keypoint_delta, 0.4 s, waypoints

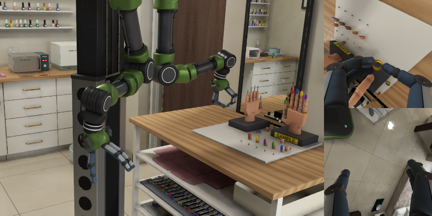R -140 535 1143, 46 87 -19, 80 -50 -33, 126, tips 0 -75 146, 12 74 147, -12 74 147. L 340 498 1860, 35 91 -21, -79 41 46, 15, tips 0 17 129, 12 -15 131, -12 -15 130. Base. Camera 637, 1 27 96, 100 -4 0

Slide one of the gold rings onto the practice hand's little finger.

R500500500 L561444557472502487446510470t500498499i500501500m500501500 B500500500
